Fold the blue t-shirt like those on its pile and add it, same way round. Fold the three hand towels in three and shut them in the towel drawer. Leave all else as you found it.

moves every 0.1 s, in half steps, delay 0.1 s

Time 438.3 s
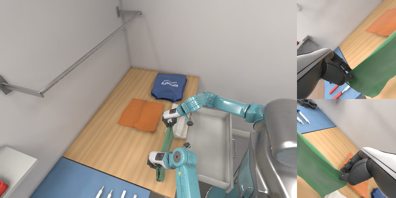C544 R519685385495600501404495528001t515534625i522550626m505551626e586675425 L500685328495600503592506462002t516463625i521446626m501447625e530650245

hold
hold
hold
hold
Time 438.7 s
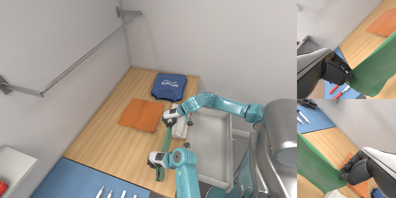C544 R519685385495600501404495528001t515534625i522550626m505551626e586675425 L500685328495600503592506462002t516463625i521446626m501447625e530650245

hold
hold
hold
hold
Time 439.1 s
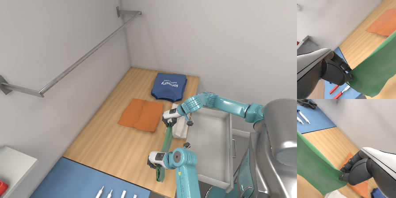C544 R519685385495600501404495528001t515534625i522550626m505551626e586675425 L500685328495600503592506462001t516463625i521446626m501447625e530650245

hold
hold
hold
hold
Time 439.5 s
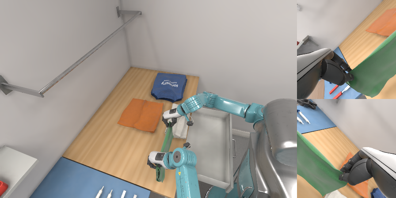C544 R519685385495600501404495528001t515534625i522550626m505551626e586675425 L500685328495600503592506462002t516463625i521446626m501447625e530650245

hold
hold
hold
hold
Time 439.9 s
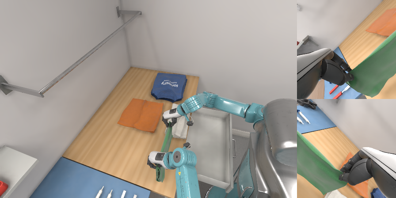C544 R519685385495600501404495528001t515534625i522550626m505551626e586675425 L500685328495600503592506462002t516463625i521446626m501447625e530650245

B497496500
B491489500
B484480501
R503498503501500502500 B479472501
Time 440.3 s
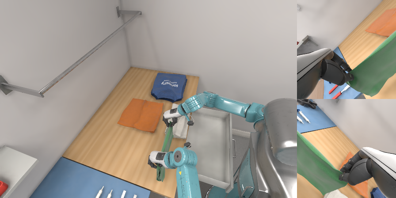C544 R522685387496600501404495528001t515534625i522550626m505551626e591675428 L503685330495600503592505462002t516463625i521446626m501447625e536650248

B474465501
B469459501
B465454502
B462451502
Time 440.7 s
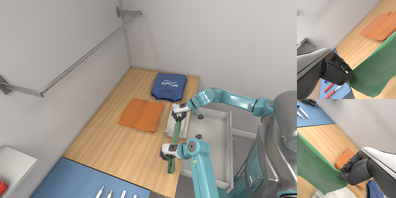C544 R539685398495600502404495528001t515534625i522550626m505551626e609675440 L520685341495600503592505462002t516463625i521446626m501447625e554650260

B461449502
B461449502
B462449502
B463451501
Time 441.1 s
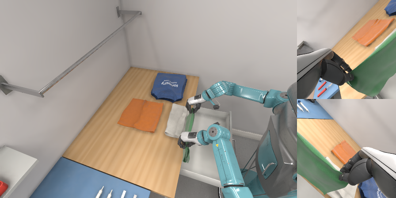C544 R563685414495600501404495527001t515534625i522550626m505551626e632675456 L544685356495600503593506463002t516463625i521446626m501447625e579650275

B465455501
B469460501
B474466501
R498502501 L497502499 B479473501
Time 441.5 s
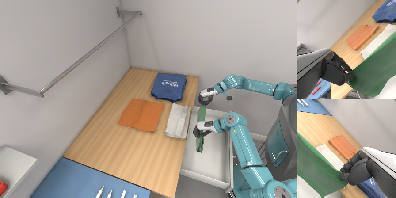C544 R583684427495600501404494527001t515534625i522550626m505551626e651675469 L565684369495600502593506463002t516463625i521446626m501447625e598650288

B485480501
B492488501
hold
hold
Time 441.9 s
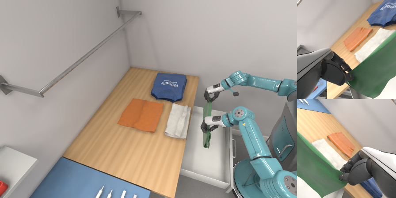C544 R591684432495600501404494526001t515534625i522550626m505551626e657676473 L573684375495600502593506463002t516463625i521446626m501447625e604650292

hold
hold
hold
hold
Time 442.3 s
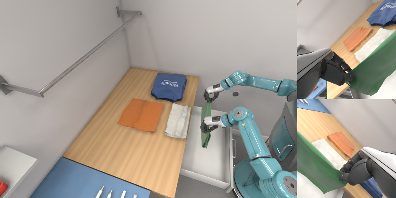C544 R590685432495600501404495526001t515534625i522550626m505551626e657676473 L572685374495600502593506463002t516463625i521446626m501447625e604650292

R500500500 L500500500
hold
E500509
E500525
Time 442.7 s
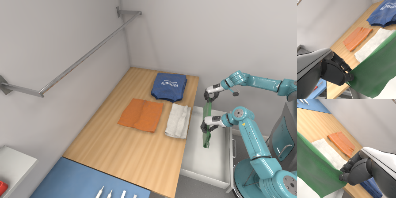C544 R590685432495600501404495526001t515534625i522550626m505551626e657676473 L572684374495600502593506463002t516463625i521446626m501447625e604650292

E500537
E500533
hold
hold
